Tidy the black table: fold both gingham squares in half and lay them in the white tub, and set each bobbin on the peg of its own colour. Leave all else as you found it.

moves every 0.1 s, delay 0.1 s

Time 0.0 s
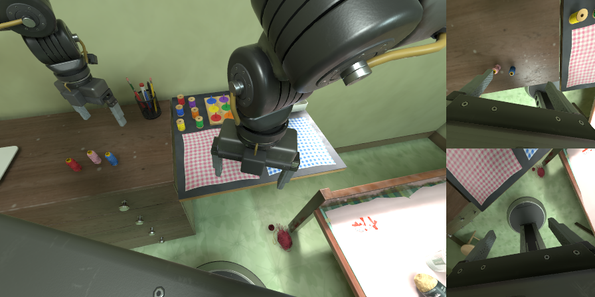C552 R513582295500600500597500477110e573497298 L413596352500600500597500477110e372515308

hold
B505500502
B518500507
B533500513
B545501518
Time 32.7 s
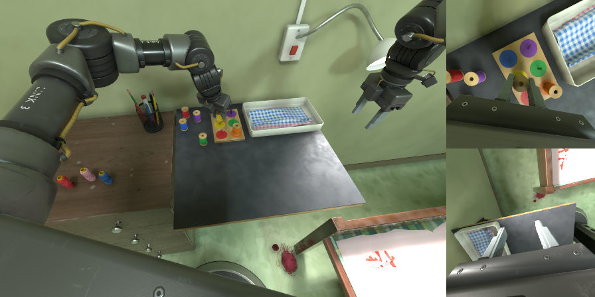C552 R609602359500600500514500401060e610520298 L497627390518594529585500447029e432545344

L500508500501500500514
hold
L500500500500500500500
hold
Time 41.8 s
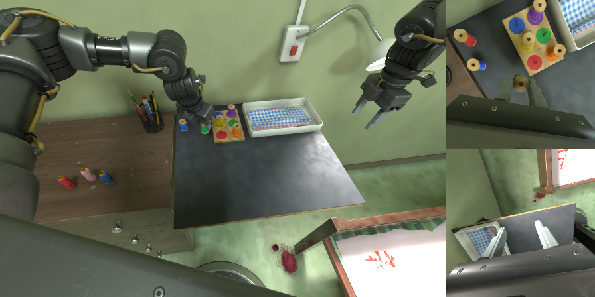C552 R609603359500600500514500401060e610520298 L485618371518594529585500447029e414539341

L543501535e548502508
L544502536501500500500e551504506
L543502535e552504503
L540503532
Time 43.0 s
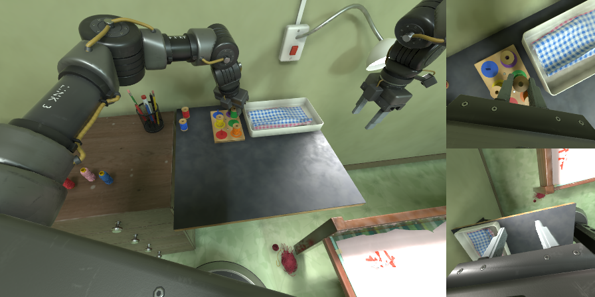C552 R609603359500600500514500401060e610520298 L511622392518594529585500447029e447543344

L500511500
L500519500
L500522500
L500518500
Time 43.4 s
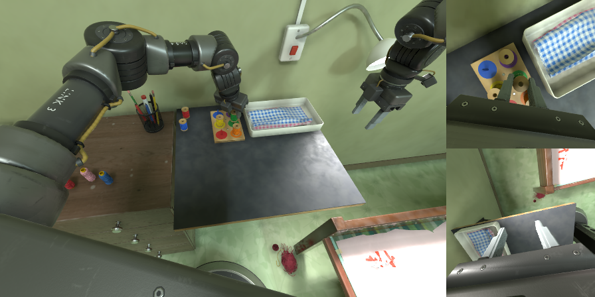C552 R609603359500600500514500401060e610520298 L512628392518594529585500447029e448545344

L500509500500500500513
L500502500
hold
hold
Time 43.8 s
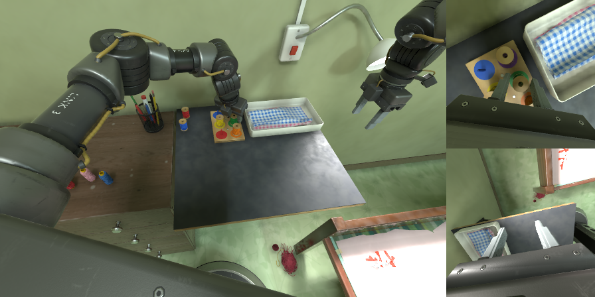C552 R609603359500600500514500401060e610520298 L511631392518594529585500447042e448549344

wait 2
L499480500
L496463499e492473499
L482464498499502501500
L466482495497503502500
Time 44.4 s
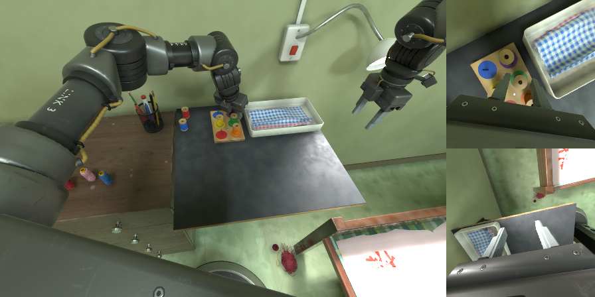C552 R609603359500600500514500401060e610520297 L511624392518594529585500447042e447544344

L453496495496504503500
L448502496496505503500
L447504495495506503500
L447503494495505503500e459496495
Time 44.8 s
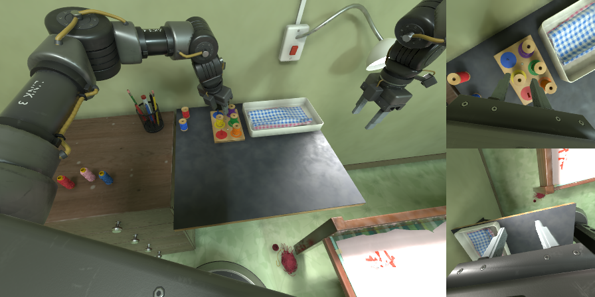C552 R609603359500600500514500401060e610520297 L495620391516596524582501443042e433540344

L448503494496505503500e463495494
L447503495496505503500
L447503495495505503500
L450503495495505503500
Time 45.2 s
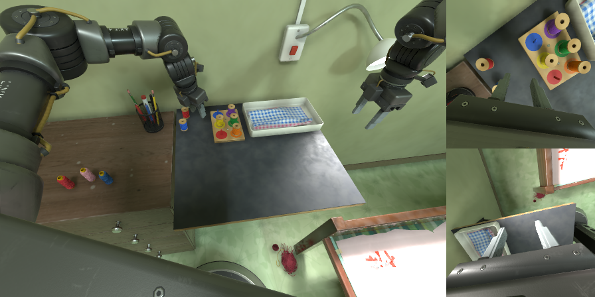C552 R609603359500600500514500401060e610520298 L474622389514597518577501437042e417538341

L468502496
hold
L499499500500500501500
hold
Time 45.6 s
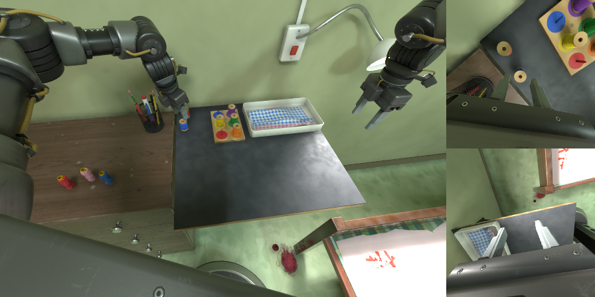C552 R609602359500600500514500401060e610520298 L460623387512598513574500433042e408539339

hold
hold
hold
L499500500
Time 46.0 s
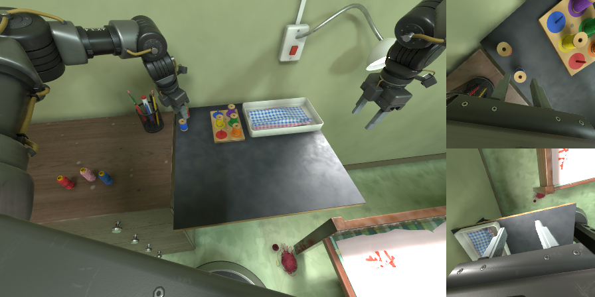C552 R609603359500600500514500401060e610520298 L460622387511599513574500433042e408538339

hold
hold
hold
L500512500
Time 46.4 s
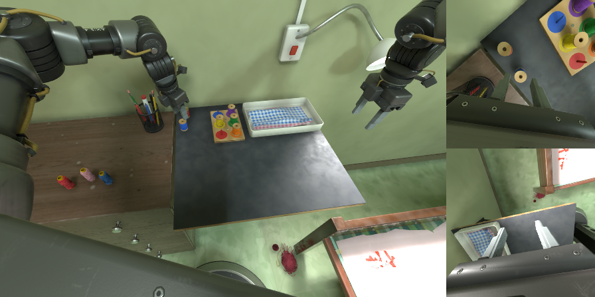C552 R609603359500600500514500401060e610520298 L460622387511599513574500433042e408538339

L500525499
L500531499
L500528500500500500460
L500518500500500500460e501507501
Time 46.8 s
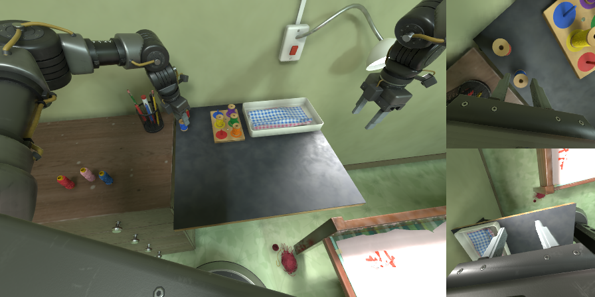C552 R609603359500600500514500401060e610520297 L460631387511599513574500433042e409543339

L500508499500500500460
L500501500500500500466
hold
hold
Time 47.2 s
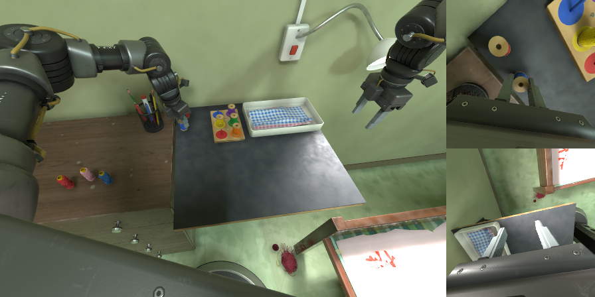C552 R609602359500600500514500401060e610520298 L460635387511599513575500433029e409545340

L500500500
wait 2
L500478500
L501458500
L507450503
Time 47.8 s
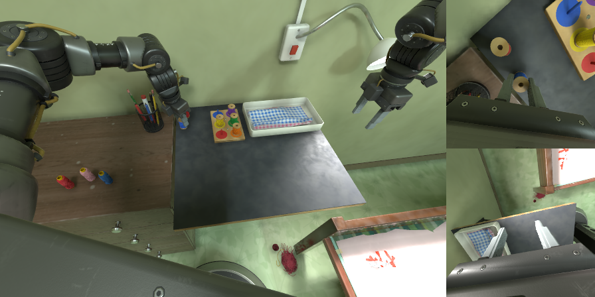C552 R609602359500600500514500401060e610520297 L460630387511599513574500433029e409544339

L516461507500500500500
L531478515
L543493521
L551501525
